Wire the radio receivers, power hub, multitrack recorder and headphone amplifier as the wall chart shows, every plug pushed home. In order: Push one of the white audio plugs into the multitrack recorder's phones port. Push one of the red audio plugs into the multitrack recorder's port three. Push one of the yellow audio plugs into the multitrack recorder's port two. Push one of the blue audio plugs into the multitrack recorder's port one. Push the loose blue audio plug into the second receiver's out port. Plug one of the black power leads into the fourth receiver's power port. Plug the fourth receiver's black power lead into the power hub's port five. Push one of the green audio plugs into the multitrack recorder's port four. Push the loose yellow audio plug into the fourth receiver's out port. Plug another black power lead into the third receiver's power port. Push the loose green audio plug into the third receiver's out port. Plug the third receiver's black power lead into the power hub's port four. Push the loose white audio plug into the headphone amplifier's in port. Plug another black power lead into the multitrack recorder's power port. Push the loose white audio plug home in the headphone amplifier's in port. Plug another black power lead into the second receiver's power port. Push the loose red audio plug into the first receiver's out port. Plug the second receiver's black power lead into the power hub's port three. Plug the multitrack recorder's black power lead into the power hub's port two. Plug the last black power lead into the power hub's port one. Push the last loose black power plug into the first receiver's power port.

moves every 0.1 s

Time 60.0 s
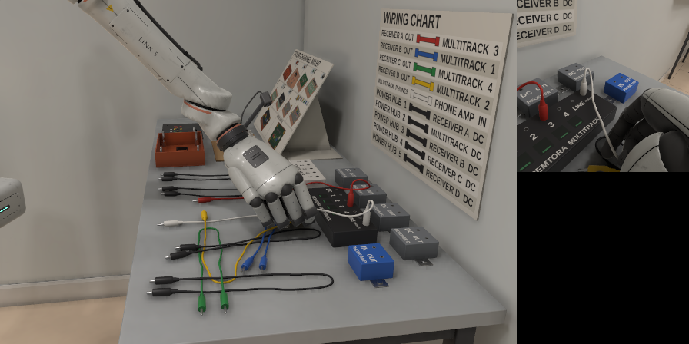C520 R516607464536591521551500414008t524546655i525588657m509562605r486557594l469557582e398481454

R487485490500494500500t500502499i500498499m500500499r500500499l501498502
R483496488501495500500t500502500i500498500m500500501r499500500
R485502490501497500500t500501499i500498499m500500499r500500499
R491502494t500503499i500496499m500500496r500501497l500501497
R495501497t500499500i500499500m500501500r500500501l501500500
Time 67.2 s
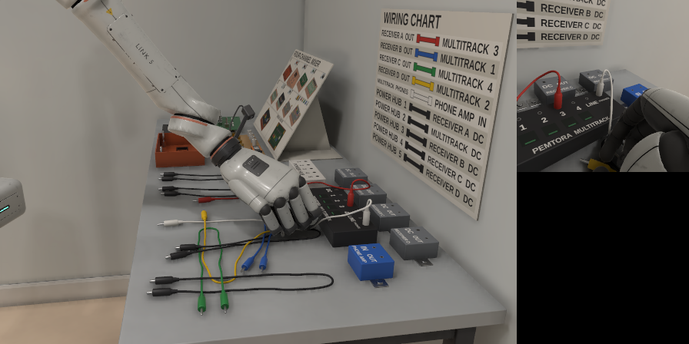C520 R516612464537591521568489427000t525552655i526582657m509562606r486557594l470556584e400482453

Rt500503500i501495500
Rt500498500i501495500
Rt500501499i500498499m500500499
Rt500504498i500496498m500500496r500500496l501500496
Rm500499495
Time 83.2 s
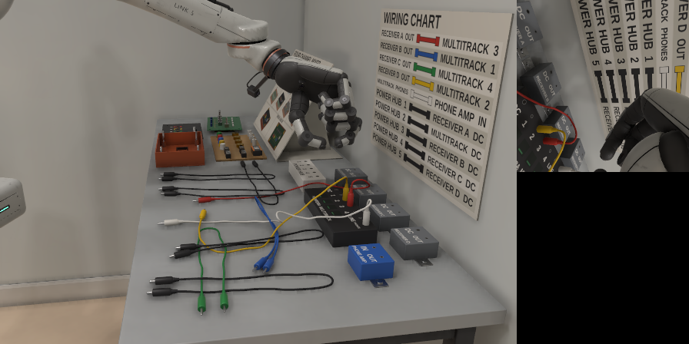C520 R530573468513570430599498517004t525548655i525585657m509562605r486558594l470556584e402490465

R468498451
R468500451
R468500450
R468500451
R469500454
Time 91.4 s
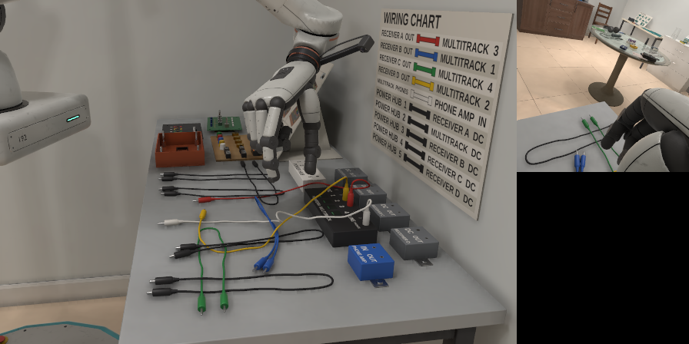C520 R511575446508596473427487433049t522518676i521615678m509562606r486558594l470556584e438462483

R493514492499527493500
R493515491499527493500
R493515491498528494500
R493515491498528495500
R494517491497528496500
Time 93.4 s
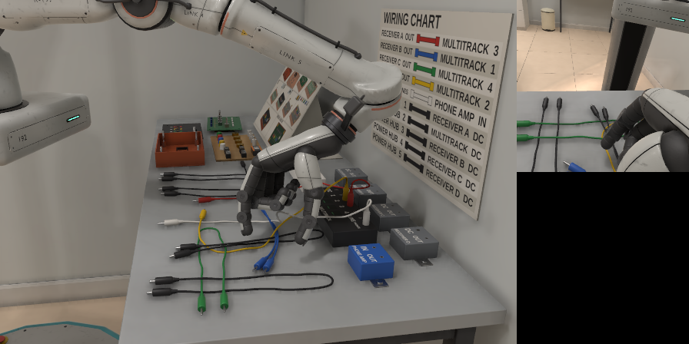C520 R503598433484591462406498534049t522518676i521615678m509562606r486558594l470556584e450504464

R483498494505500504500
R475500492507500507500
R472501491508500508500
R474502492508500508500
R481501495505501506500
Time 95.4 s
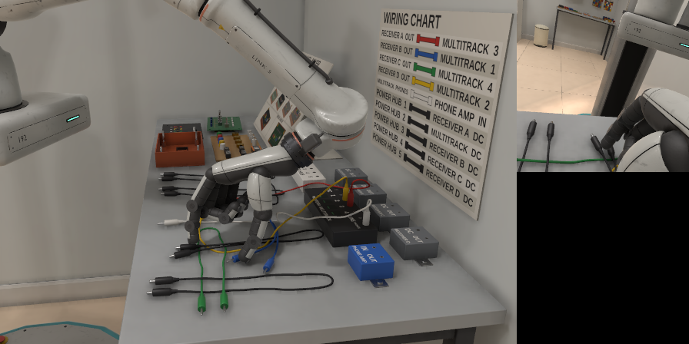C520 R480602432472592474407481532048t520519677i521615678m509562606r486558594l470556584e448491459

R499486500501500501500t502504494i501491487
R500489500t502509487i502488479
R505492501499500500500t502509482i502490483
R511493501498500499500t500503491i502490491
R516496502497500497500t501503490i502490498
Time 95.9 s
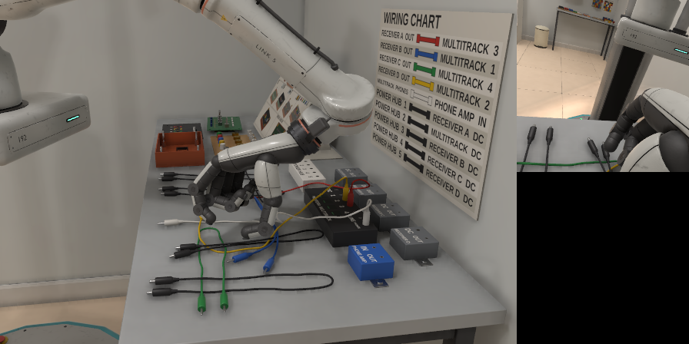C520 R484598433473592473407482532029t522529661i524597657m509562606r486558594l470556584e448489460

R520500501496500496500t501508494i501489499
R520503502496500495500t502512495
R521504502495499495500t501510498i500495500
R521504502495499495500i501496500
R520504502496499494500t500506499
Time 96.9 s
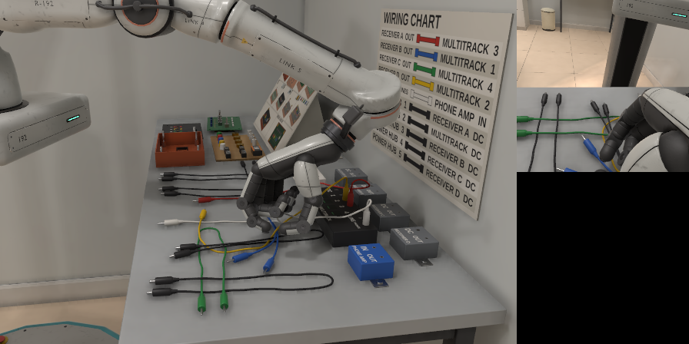C520 R503601434484591461406498534004t525547653i526582656m509562605r486557594l470556584e451507465

R501500499500499499500t500501501i500503501m500500501r500501500
R499499499
hold
hold
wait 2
R498501497
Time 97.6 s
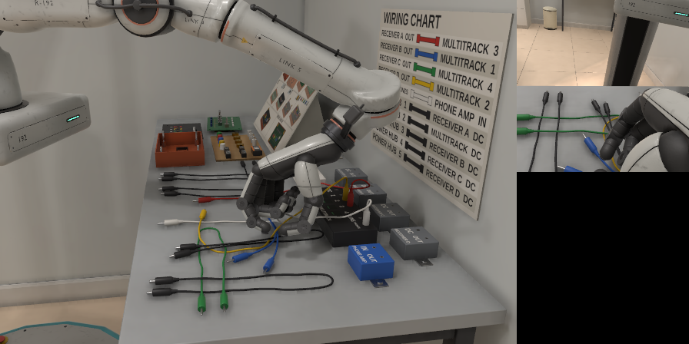C520 R504601434485591461405499533004t525548654i526585656m509562606r486557594l469556584e451506465

R497504494500498499500
R495509489500496499500
R493512485500495500500
R494515485500495500500
R495516488500495500500
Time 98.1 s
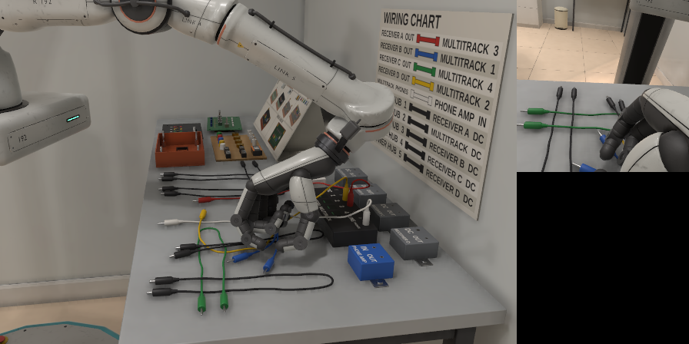C520 R501607428488591460404499526004t525548654i526585656m509562606r486557594l469556584e450506463

R497513494
R498508497
R499503499
hold
R499499500500500499500i499500500
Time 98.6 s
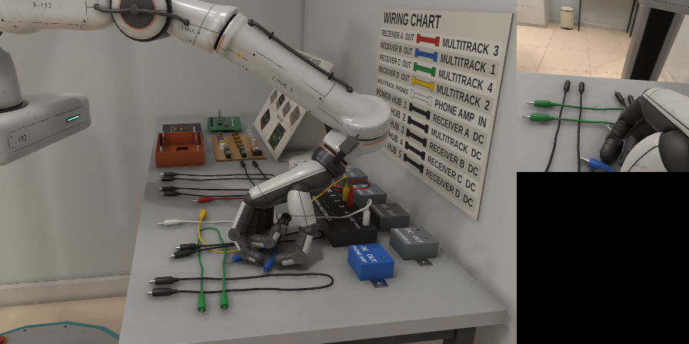C520 R501612426489591460403499524004t525548654i526585656m509562606r486557594l469556584e450508462

R499499500t500505500i500495500
hold
hold
Rt500503500i501495500
Rt500503500
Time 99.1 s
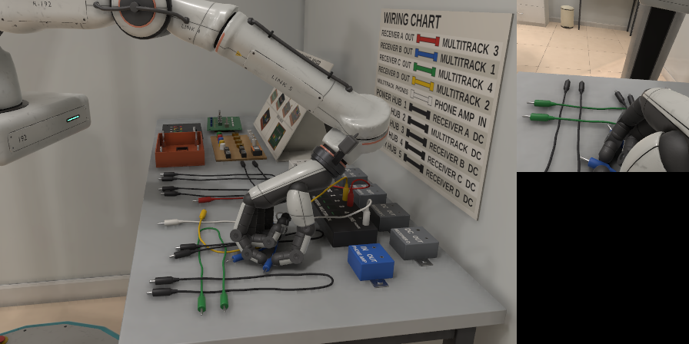C520 R501612426490591460403499524000t525553655i526581657m509562606r486557594l469556584e450507462

Rt500499500i500499500
Rt500501498i500499498m500500497r500500498l501500498
Ri500498498m500499495r500500496l501501496
R499499500t500504498i500496498r500500496
R499496500t500503499i500497499m500500495r500500496l501501496
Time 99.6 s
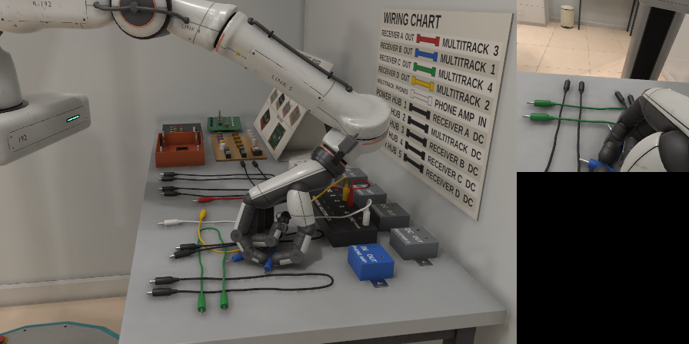C520 R501612426489591460403499524000t524552654i526579656m509561601r486557590l470556581e450507462

R499492500i500498500m500500495r500500496l500501497
R499488500r500501497
R498489500m500500498
hold
hold
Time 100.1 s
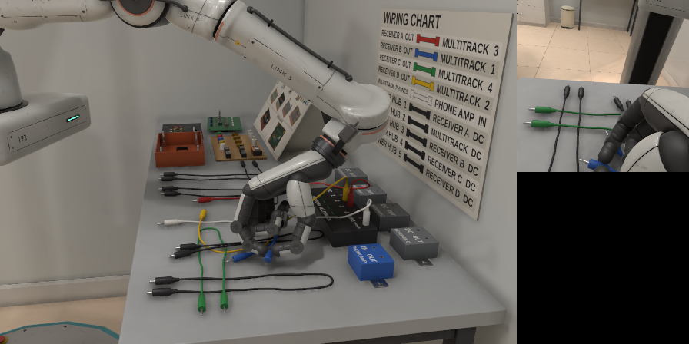C520 R501607426490591460403500524000t524553654i526579657m509562597r486558586l470558578e450503462

hold
hold
hold
hold
R499494500t501504499i501496498m500501499r499501498l500500499
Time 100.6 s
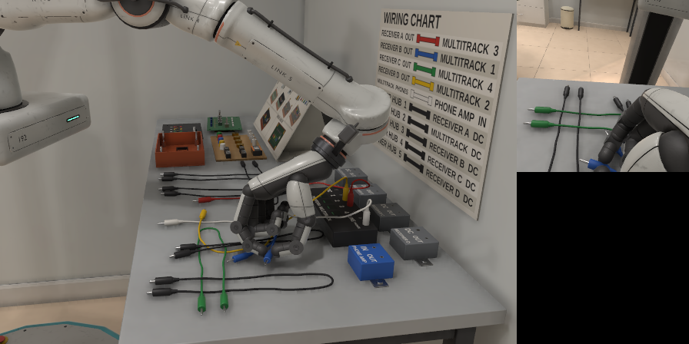C520 R501608426490591460403499524000t524553654i526579657m509562596r486558586l470558578e450503462

R500489501500499500500t501505498i501495497m500501497r499501497l500501497
R502480505500492501500m500500496r500501496
R504473510501483502500t501506498m500500496r500501496l501501497
R507469516501474503500i501494497m500501496r500501497l500501497
R509470520501468505500t501507497i501493497r500501497
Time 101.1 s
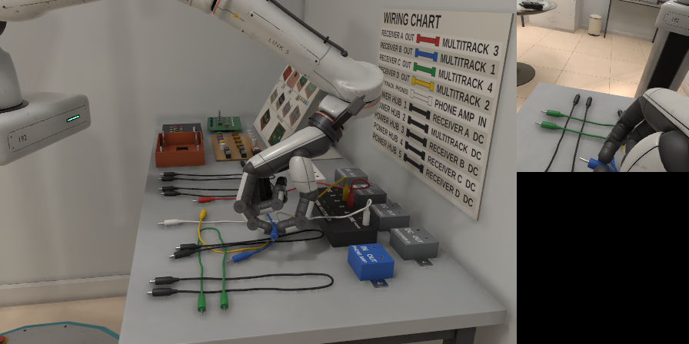C520 R504597430497591460400497500000t524553655i526579657m509563591r486560581l469559574e449489468

R511472521501465508500t501508496i501492496m500501498r499502498
R511475520501465509500t502509495i502491495
R510478519500466510500t502511495i502490495
R510479518500466511500t502512494i502489494
R511481518499466512500
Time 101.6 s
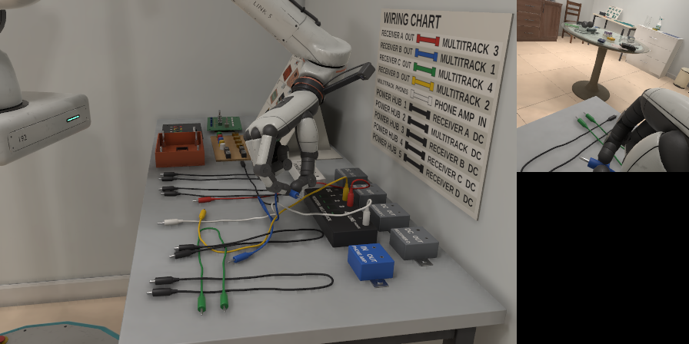C520 R511584441508593465423483439000t525553655i526579657m509564589r485561580l468559573e443472482

R511483518499467512500
R511485518498467513500
R512486518497467514500
R512488520497468515500
R512490520497468515500
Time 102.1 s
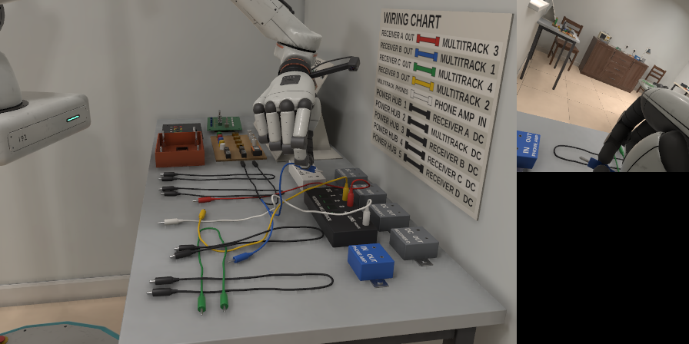C520 R517577451504594466480468407000t525553655i526579657m509564589r485561580l468559573e437462490

R513492520496468515500
R513494520495469515500
R513496521494469515500
R512499522494470515500
R513500523493470516500
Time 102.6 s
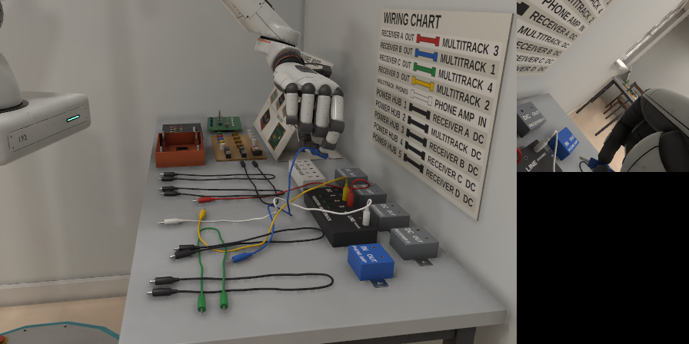C520 R525574462497591458546464419000t525553655i526579657m509564589r485561580l468559573e432457495

R513502523493469516500
R513504523492469516500
R513506522491470515500
R512512523491470515500
R511518521491470515500
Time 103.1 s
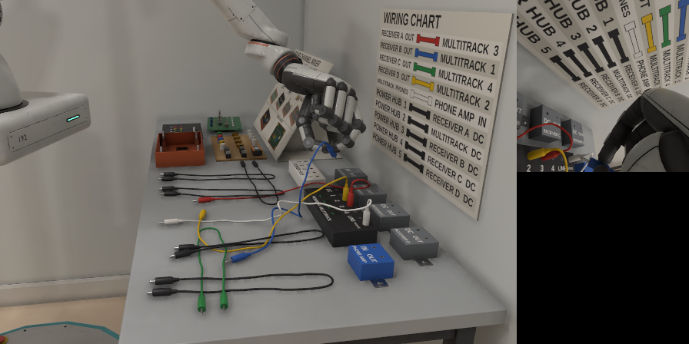C520 R533577474498581441591477466000t525553655i526579657m509564589r485561580l468559573e431456498

R511524516490470514500
R511528512490471513500
R510528507492476511500
R509524503495483507500
R507516501498491503500
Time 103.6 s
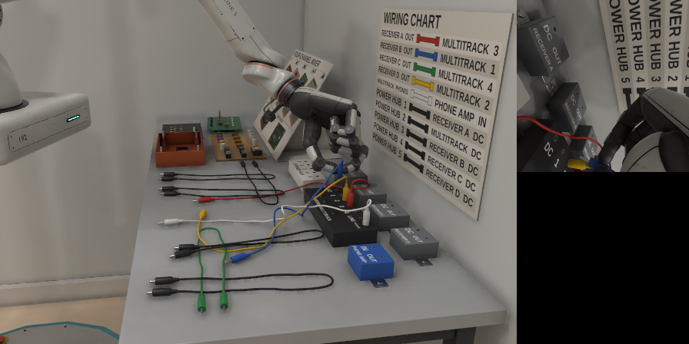C520 R539591480511570429599499514000t525553655i526579657m509564589r485561580l468559573e436463498

R504509500
R501503499
Rt501508496i501493496m500500499l501500499
Rt501505498i501495498
hold
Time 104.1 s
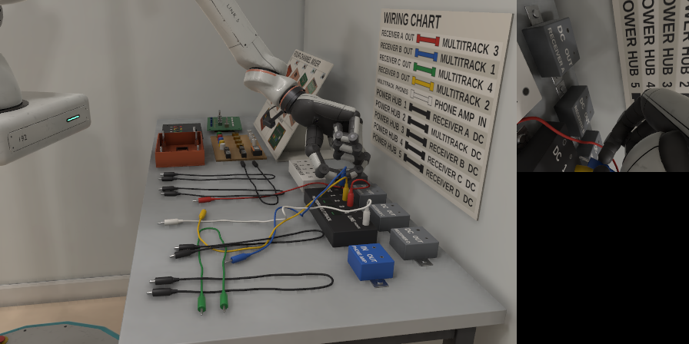C520 R541593480512570430599500517000t525553655i526579657m509564589r485561579l469560572e437465498

hold
R500502496501500499500t501506497i501494497
R500505494t501507497
R500505495501501500500
R500503498
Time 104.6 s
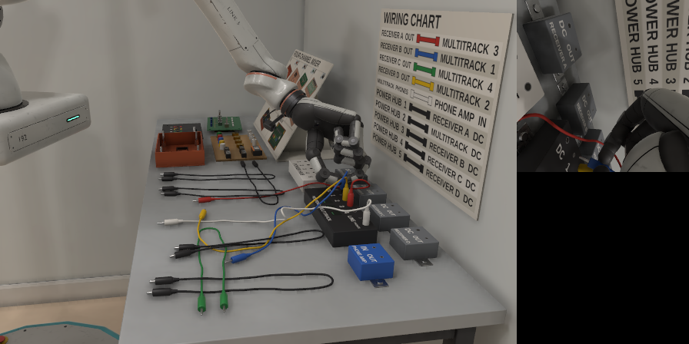C520 R541595479512571430599499516000t525553655i526579657m509564588r485561579l469559572e438466497

R500504499
R500505498
R498503498
R496500498
R498500498t501509496i501492496
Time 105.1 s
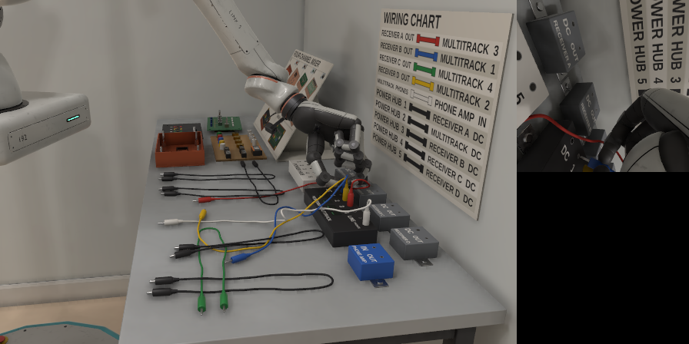C520 R541597479512571430599499516000t525553655i526579657m509564588r485561579l469559572e438467497

R500501499t502510495i502491495
R499501499t502512494i502490494
R497501499t502513493i502488493
R498501500t502514493i502487493
R499501501t502515492i503486492
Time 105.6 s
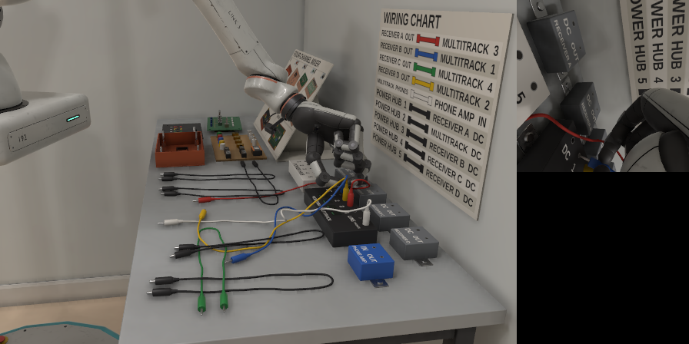C520 R541597479512571431599499516000t524553655i526579657m509564588r485561579l469559572e438467497

R499501502
R498501503
R497500505
R497498505t502513493i502488493
R498498506t503514493i502487492
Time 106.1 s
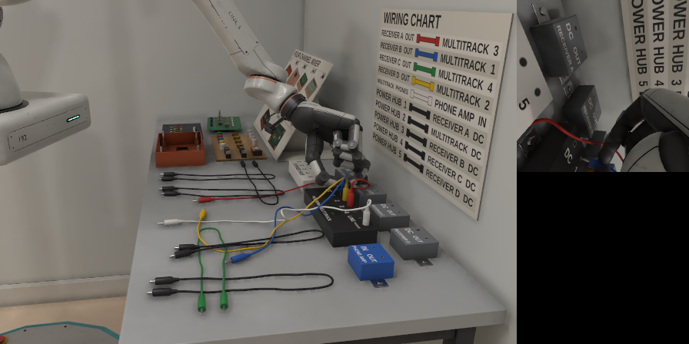C520 R541598480512571430599499516000t524554655i526579657m509564588r485561579l469559572e438467498

R497499507t503515493i502486492
R497499508
R497500508t504515492
R498502505
hold
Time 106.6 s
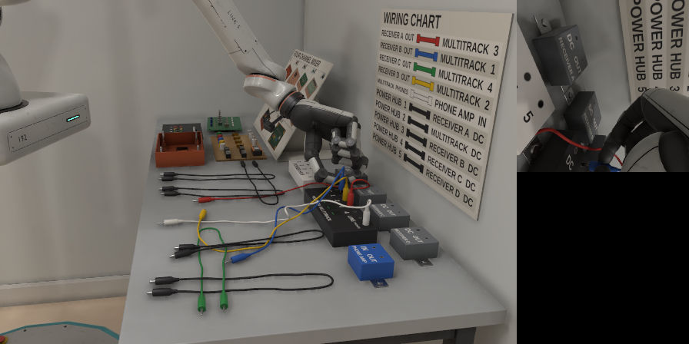C520 R540597483512571430599498516000t524554655i526579658m509564588r485561579l469559572e438468500

hold
R497502500
hold
hold
hold
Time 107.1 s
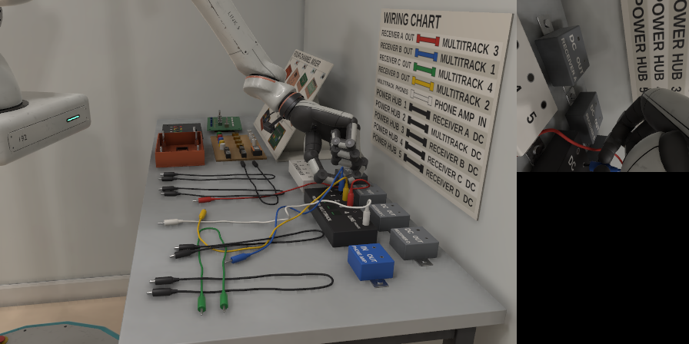C520 R540598483512571430599499516000t524554655i526579657m509564588r485561579l469559572e438468500

hold
R497501501t504518490i504482489m500500501l501500501
R497503501t505527484i506474482
R496507501t505529482i506472480
R496511500t506530481i507471479
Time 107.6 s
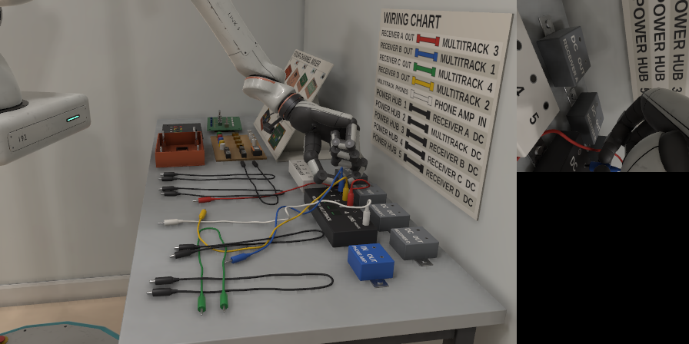C520 R540599484512571430599498516000t524554655i526579658m509564589r485561580l469560572e438468500

R495511499
R494512499
R494512499
R495511500
Rt506530482i507470479
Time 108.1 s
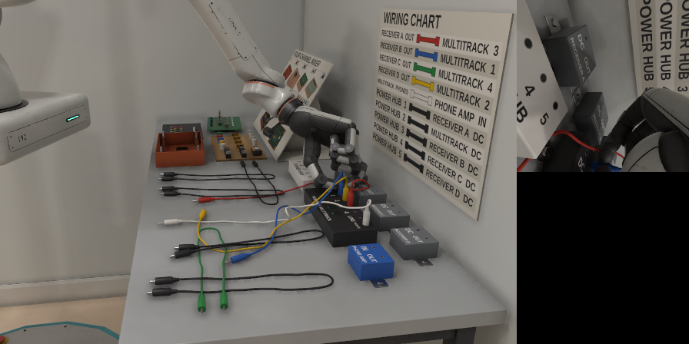C520 R540601484513571430599497515000t523554654i526580658m509564589r485561580l469560573e439470500

R494509500
hold
R495508499
R497504500
R498500500
R499497500
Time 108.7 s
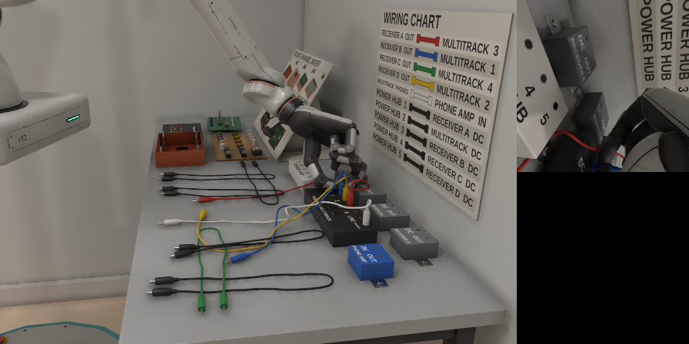C520 R540601484512571431599498516000t522555655i526580659m509564589r485561580l469560573e439470500

R499495500
R499494500
Rt507530481i508469477
hold
hold
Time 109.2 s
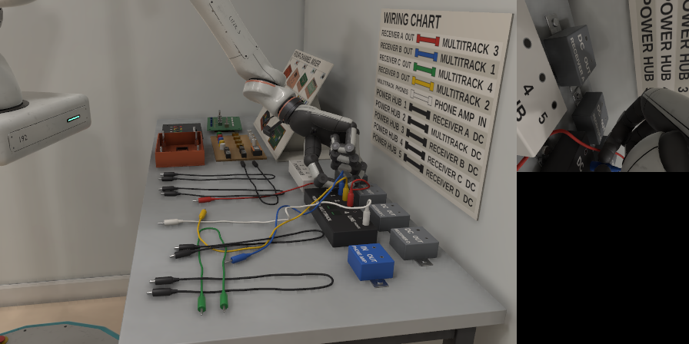C520 R540600484512571430599499516000t523555655i526580659m509564589r485561580l469560573e439469500

hold
R498502500
R497508499
R497509499
Ri507469477
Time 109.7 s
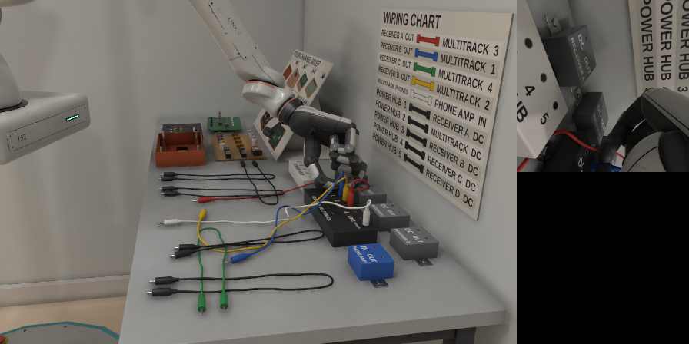C520 R540601484513571430599498516000t522555655i525580659m509564589r485561580l469560573e439470500

R498505499t505522487i505476484m500499503r500499502l501499502
R499503499t503506495i502492493m500499508r500498504l501498503
R500503499t502495499i500504497m500498514r501497512l501497510
R499502500t502493500i499506498m500499512r500497510
R498496502t502493501i499506500l501499506
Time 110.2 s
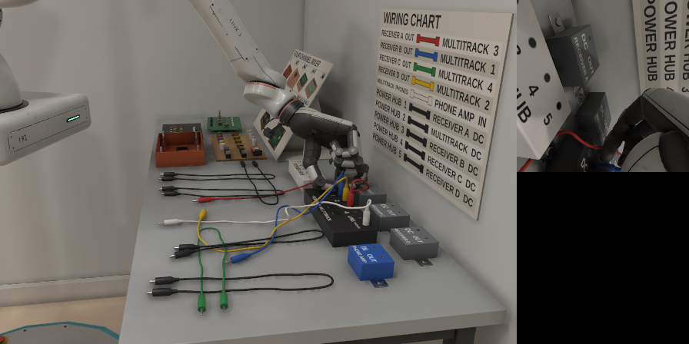C520 R540602484512571430599499516001t524550654i525584656m509561603r486557591l470556582e439471500

R497488503t500496501m499500503r500500503l500500503
R495475506t500499500i500500501r500500502
R494464509t500501500i500499500m500500501l500499502
R493451509
R490447503
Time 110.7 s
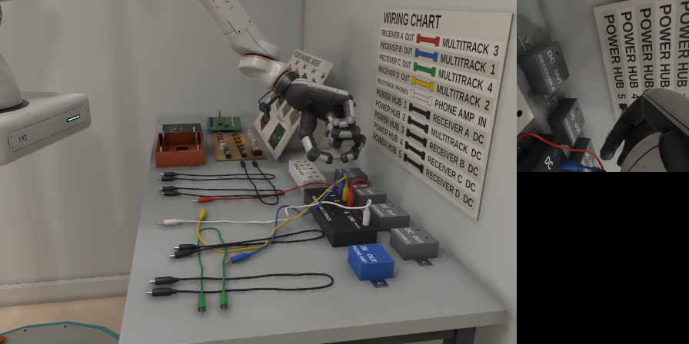C520 R538583488513571431599498517004t525548654i525585657m509561605r486557594l469555585e433460500

R477456487l501500500
R462472472
R455487464
R456495465
R463500470
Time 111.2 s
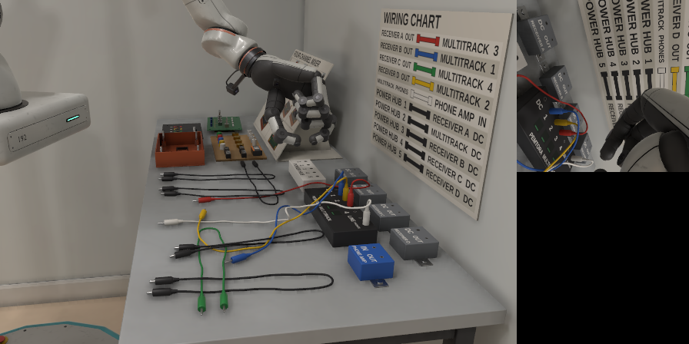C520 R518573473513571431599498517003t525548655i525585657m509561605r486557594l470555585e418442492

R471500477
R480500485
R489500492
R495500495
hold
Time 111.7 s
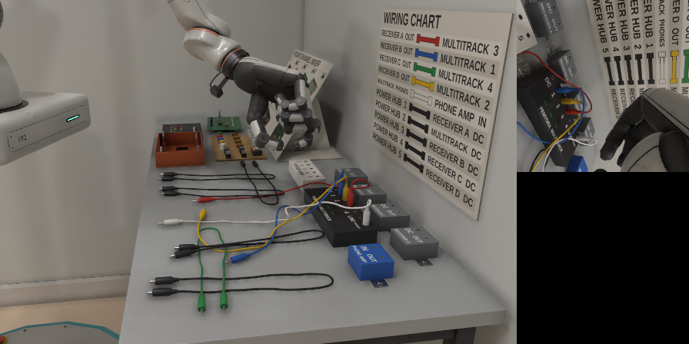C520 R511573468512571431599499516003t525548655i525585657m509561605r486557594l470555585e414438489

hold
hold
B502496500
B507484500
B512471500
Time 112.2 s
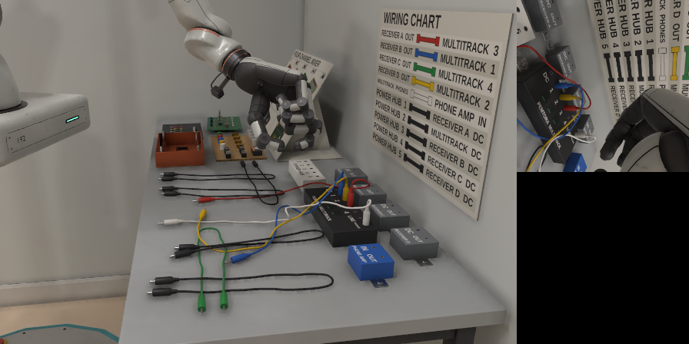C520 R512573464512570430599499516003t525548654i525585657m509561605r486557594l470555585e415438486

R499500496 B516463500
B516465500
B511476501
B504490501
hold
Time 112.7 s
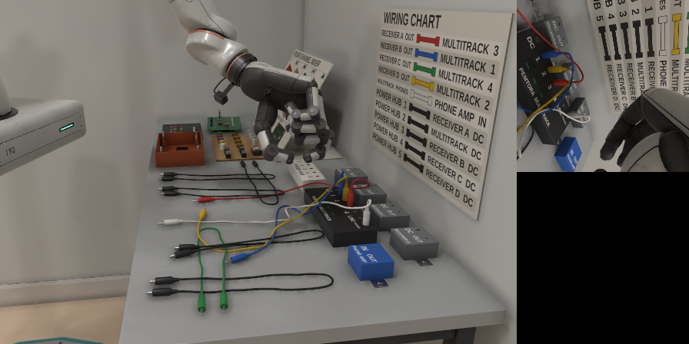C520 R514573449512571431599499516003t525548654i525585657m509561605r486557594l470555585e418438471

hold
hold
hold
hold
hold
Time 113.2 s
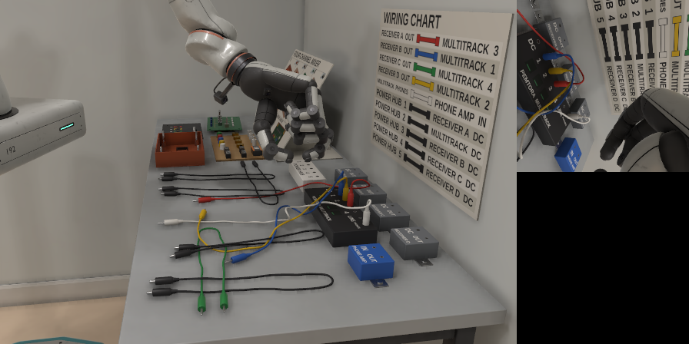C520 R514573450512571430599499516003t525548654i525585657m509561605r486557594l470555585e418438471

R497499498497501501500
R495500497493502503500
R493501495488503507500
R491502494484505511500
R490503493482506515500
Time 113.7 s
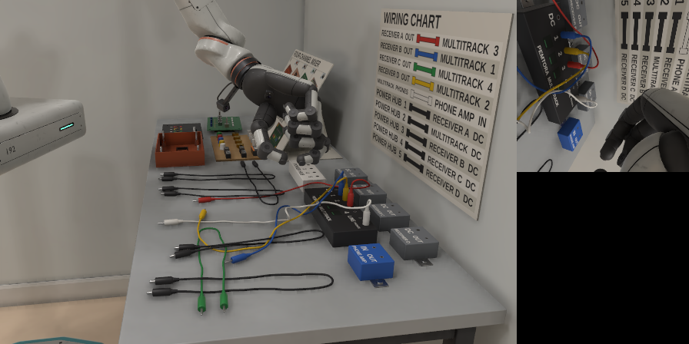C520 R511573447499556417599514509003t525548654i525585657m509561605r486557594l470555585e422442475

R490504493482507519500
R491506492484507522500
R492509493487507525500
R493511494490507527500
R495511495494506527500
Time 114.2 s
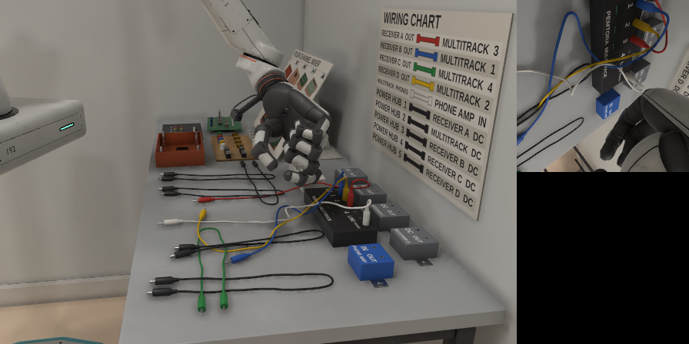C520 R505576443470526408582557489003t525548654i525585657m509561605r486557594l470555585e434456481

R496511495497505527500
R497511495500505528500
R497511495504504528500
R498511496507503527500
R497510496510502526500
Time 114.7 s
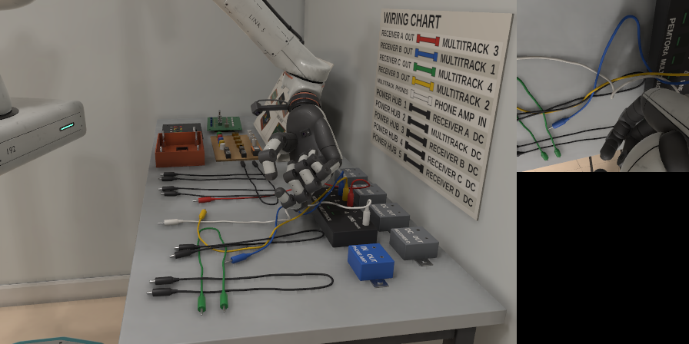C520 R503582441454510412541591489003t525548654i525585657m509561605r486557594l470555585e445474479

R498509496513502526500
R498508496515501524500
R498508496517500523500
R497507496519499521500
R497506496521498518500
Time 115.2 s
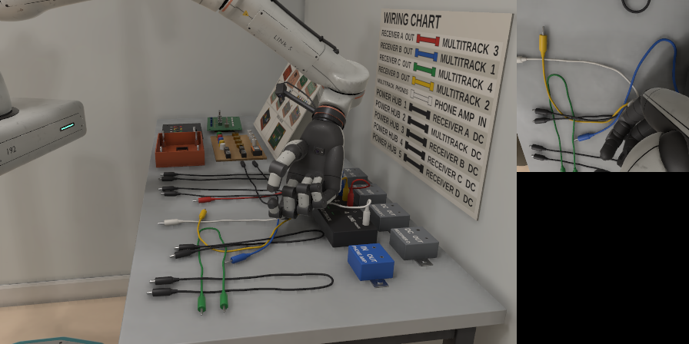C520 R502587440449516416498598520003t525548654i525585657m509561605r486557594l470555585e452490472

R497505496522498517500
R497505496523497516500
R497505495524497513500
R497505494526496511500
R497504493527496508500
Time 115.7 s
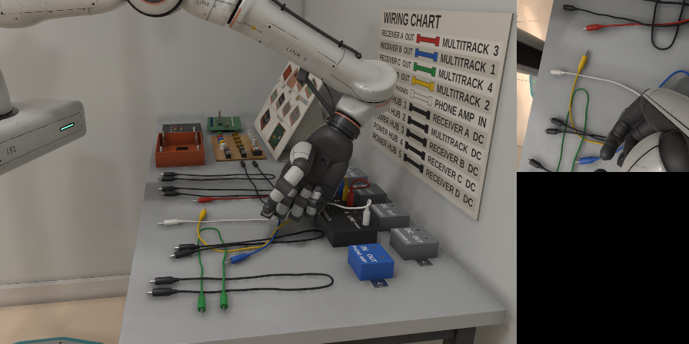C520 R501592440448542425471574561003t525548654i525585657m509561605r486557594l470555585e454498463

R496505494527495507500
R495504493527495505500
R495505493527495503500
R494505492527495500500
R494506491528494498500
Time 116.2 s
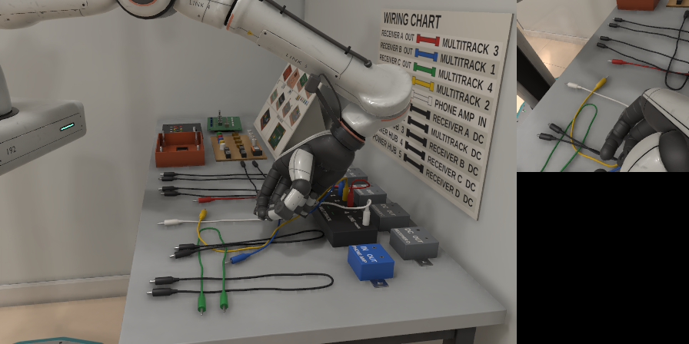C520 R499597438452573451460532586003t525548654i525585657m509561605r486557594l470555585e454499451

R493506491528494496500
R492508491527494495500
R492509491522495495500
R492509493515497496500
R494508495508499498500
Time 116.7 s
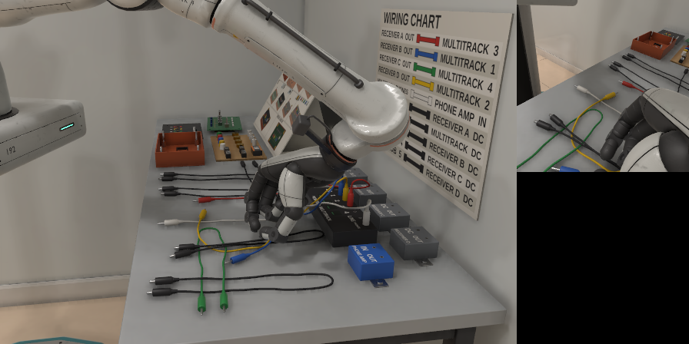C520 R496603436462591480453500588003t525548654i525585657m509561605r486557594l470555585e452496440

R495506497
R497503499500500500500
hold
hold
R497500498
R493501496500499500500
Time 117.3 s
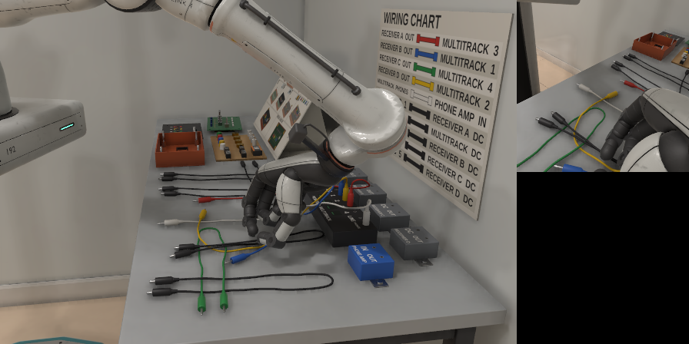C520 R495605435463591481453499588003t525548654i525585657m509561605r486557594l470555585e452496439

R488503493500498500500
R485506490500497500500
R486510491500497500500
R489512493500498500500
R493510496
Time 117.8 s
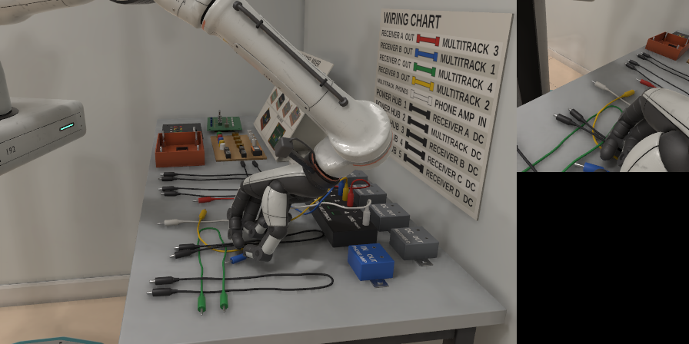C520 R489609431463591479449499586003t525548654i525585657m509561605r486557594l470555585e451493438

R496507498
hold
hold
Rt500502500i500497500
Rt500504500i501495500
